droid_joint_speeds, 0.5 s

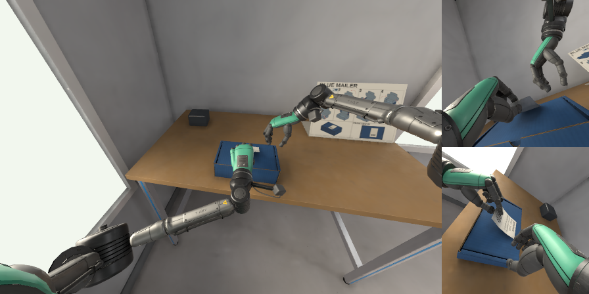R joints 103 19 -113 41 -36 65 114, 650 -108 127, -1 0 -100, 25 97 0, 30, tips 15 24 125, 21 69 125, 4 69 125, -13 70 121, -28 72 109. L joints 38 20 -62 101 -55 -64 94, 585 -5 120, 86 -9 -50, -51 -16 -85, 0, tips 16 -41 123, 17 -51 125, 6 -45 62, -10 -43 56, -22 -42 51. Torso joints 272. Base. Camera 130 16 480, 78 15 -61, 18 -98 -2

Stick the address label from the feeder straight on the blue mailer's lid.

[0.00, 0.00, 0.00, 0.00, 0.00, 0.00, 0.00, 0.69, 0.000, 0.000, 0.000, 0.000, 0.000, 0.000, 0.000, 0.000, 0.000, 0.000, 0.000, 0.000, 0.000, 0.000, 0.000, 0.01, 0.04, 0.02, 0.07, 0.31, -0.01, -0.17, 1.00, -0.001, 0.000, 0.002, 0.000, 0.002, -0.001, 0.000, 0.000, 0.000, 0.000, 0.000, 0.000, 0.000, 0.000, 0.000, 0.000, 0.000, 0.000, 0.000]
